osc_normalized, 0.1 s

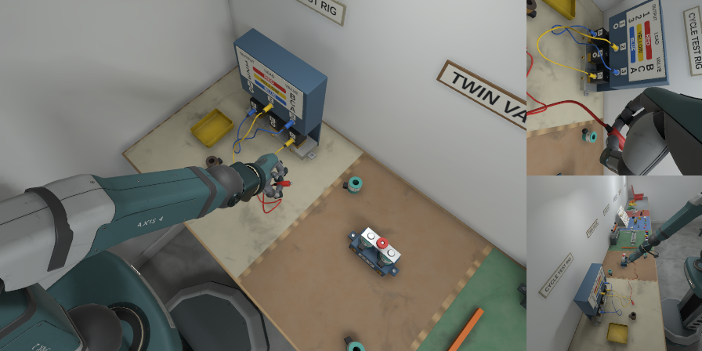R 535 -10 1113, 26 -44 -86, 80 60 -7, 0, tips 17 36 105, 19 57 107, 6 45 62. Camera 322 -241 1803, 26 37 -89, 72 -69 -8

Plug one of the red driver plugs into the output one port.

[0.012, 0.119, 0.119, -0.027, -0.006, 0.079, 1.00, 0.000, 0.000, 0.000, 0.000, 0.000, 0.000, 0.000, 0.000, 0.000]
